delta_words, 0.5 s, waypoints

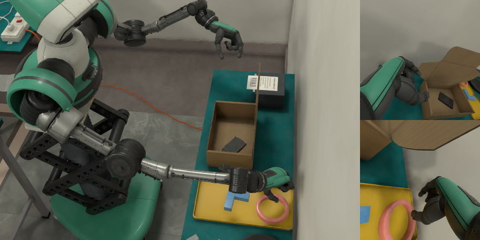R 210 1176 710, 38 91 -15, 71 -19 68, 24, tips 15 20 125, 15 74 126, 6 44 74, -10 40 66, -21 39 60. L 89 1006 1179, 2 55 -83, -100 1 -2, 29, tips 15 -16 124, 15 -77 125, 6 -43 74, -10 -40 66, -22 -39 59. Base. Camera 1236, -7 75 66, 100 9 0

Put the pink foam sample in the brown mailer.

R right 3 down 36 away 4 close 13t500509500i500490500m500500500r500500500l500500500 L right 0 close 1t500500500i500500499m500501500r499500500l500500500
